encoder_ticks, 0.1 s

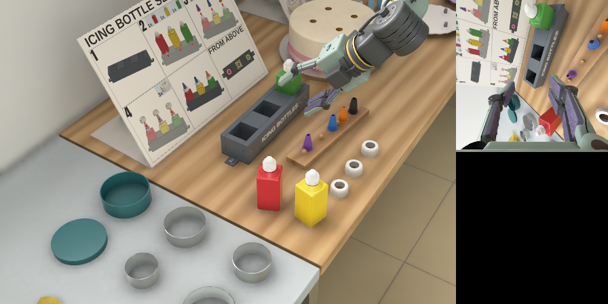R joints 29 109 -76 135 70 -94 2, 632 240 165, 69 9 -72, -69 -22 -69, 64. Torso joints 609. Base. Camera 176 1087 869, 45 -60 -66, -82 -56 -5
2383,3286,1184,3583,2839,979,2072,64,609,0,0,2048

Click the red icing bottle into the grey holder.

2347,3306,1180,3563,2876,995,1905,64,608,0,0,2048
